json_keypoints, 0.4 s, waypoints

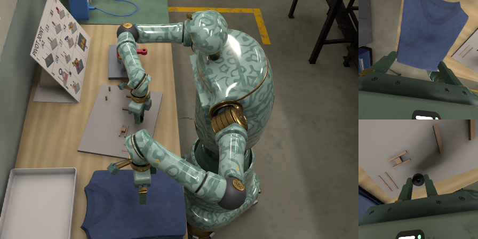R 407 20 872, 1 1 -100, -47 -88 -1, 30. L 438 415 1024, 0 0 -100, 0 -100 0, 110. Base. Camera 500 1082 2164, -15 -62 -77, -99 15 7
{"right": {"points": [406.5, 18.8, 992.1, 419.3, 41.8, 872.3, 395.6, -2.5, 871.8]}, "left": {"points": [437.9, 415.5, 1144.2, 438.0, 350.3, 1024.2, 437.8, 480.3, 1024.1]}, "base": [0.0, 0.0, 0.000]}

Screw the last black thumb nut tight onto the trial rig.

{"right": {"points": [412.9, -72.3, 1029.1, 412.7, -62.5, 909.1, 414.4, -82.4, 909.1]}, "left": {"points": [437.9, 415.1, 1144.3, 438.1, 350.1, 1024.3, 437.9, 480.1, 1024.3]}, "base": [0.1, 0.2, 0.000]}
